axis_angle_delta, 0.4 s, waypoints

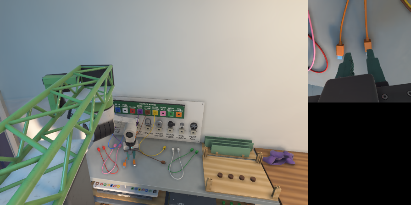R 622 -98 73, 13 3 -99, 22 -98 0, 27. Base. Camera -387 -212 930, 91 -4 -42, -4 -100 0

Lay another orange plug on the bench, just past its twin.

position: 0.5 -1.5 -0.3; rotation: -0.03 0.01 -1.00 2.0
base: 0.0 0.0 0.0
